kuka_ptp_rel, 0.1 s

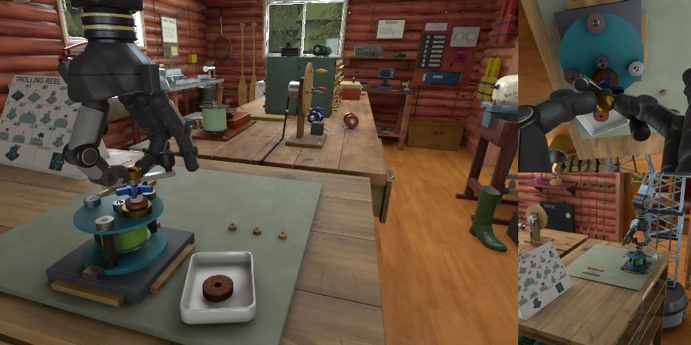R joints -16 72 -23 79 39 36 80, 819 21 1061, 0 -1 -100, -24 -97 0, 16, tips 0 -20 158, 30 100 174, 0 19 159, -30 95 176. Torso joints 936. Camera 551 377 1223, 21 -91 -35, -97 -23 1

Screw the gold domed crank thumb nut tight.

PTP_REL {A1 -0.92, A2 0.42, A3 -1.56, A4 0.09, A5 2.48, A6 0.72, A7 7.73}
GRIP(14.1)
SET_thumb({thumb_x 0.0, thumb_y -3.0, thumb_z 1.0})
SET_middle({middle_x 0.0, middle_y 3.6, middle_z 1.1})
